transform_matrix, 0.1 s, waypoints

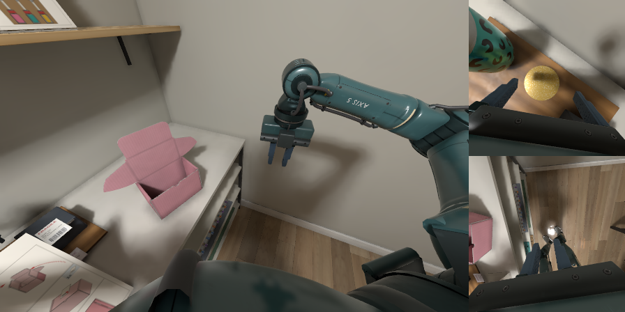R 385 -222 1130, 1 1 -100, -48 -88 -1, 27. L 441 666 896, 7 28 -96, 96 -27 -1, 110. Base. Head -15 41. Camera 111 -22 1425, 72 -20 -66, -27 -96 0
right matrix: 0.879 -0.477 0.007 0.385 -0.477 -0.879 0.012 -0.222 0.000 -0.013 -1.000 1.130; gripper: 0.027
left matrix: 0.263 0.962 0.067 0.441 0.920 -0.271 0.283 0.666 0.291 -0.012 -0.957 0.896; gripper: 0.110
base: 0.000 0.000 0.000
head: -0.269 0.721

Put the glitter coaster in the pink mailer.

right matrix: 0.879 -0.477 0.007 0.385 -0.478 -0.879 0.012 -0.222 0.000 -0.014 -1.000 1.131
left matrix: 0.264 0.962 0.072 0.437 0.919 -0.274 0.284 0.674 0.293 -0.009 -0.956 0.880
head: -0.268 0.721
